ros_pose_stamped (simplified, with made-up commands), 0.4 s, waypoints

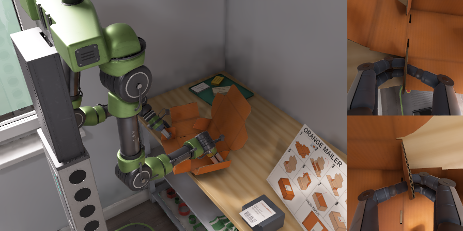R 494 -114 30, 45 -7 -89, -14 -99 0, 0, tips 0 -2 122, 12 11 129, -12 11 131. L 406 158 37, 56 -13 -82, -23 -97 -1, 0, tips 0 7 127, 12 -7 129, -12 -7 130. Base. Camera -288 -1188 1296, 37 70 -60, 86 -51 -6
right_pose: {position: {x: 0.4939, y: -0.1136, z: 0.0301}, orientation: {x: 0.970, y: -0.070, z: 0.233, w: 0.017}}
right_gripper: {position: 0.0000}
right_thumb: {thumb_x: 0.0000, thumb_y: -0.0017, thumb_z: 0.1216}
right_index: {index_x: 0.0115, index_y: 0.0107, index_z: 0.1289}
right_middle: {middle_x: -0.0115, middle_y: 0.0112, middle_z: 0.1307}
left_pose: {position: {x: 0.4061, y: 0.1575, z: 0.0369}, orientation: {x: 0.946, y: -0.112, z: 0.301, w: 0.031}}
left_gripper: {position: 0.0000}
left_thumb: {thumb_x: 0.0000, thumb_y: 0.0071, thumb_z: 0.1274}
left_index: {index_x: 0.0115, index_y: -0.0073, index_z: 0.1291}
left_middle: {middle_x: -0.0115, middle_y: -0.0071, middle_z: 0.1297}
base: {forward: 0.0000, left: 0.0000, turn_left: 0.000}

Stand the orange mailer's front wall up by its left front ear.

right_pose: {position: {x: 0.4946, y: -0.1138, z: 0.0199}, orientation: {x: 0.971, y: -0.071, z: 0.226, w: 0.015}}
right_thumb: {thumb_x: 0.0000, thumb_y: 0.0089, thumb_z: 0.1159}
right_index: {index_x: 0.0115, index_y: -0.0060, index_z: 0.1217}
right_middle: {middle_x: -0.0115, middle_y: -0.0057, middle_z: 0.1214}
left_pose: {position: {x: 0.4226, y: 0.1502, z: 0.0393}, orientation: {x: 0.983, y: -0.116, z: 0.143, w: 0.015}}
left_gripper: {position: 0.0001}
left_thumb: {thumb_x: 0.0000, thumb_y: -0.0092, thumb_z: 0.1150}
left_index: {index_x: 0.0115, index_y: 0.0056, index_z: 0.1213}
left_middle: {middle_x: -0.0115, middle_y: 0.0060, middle_z: 0.1213}
base: {forward: -0.0008, left: 0.0000, turn_left: 0.000}
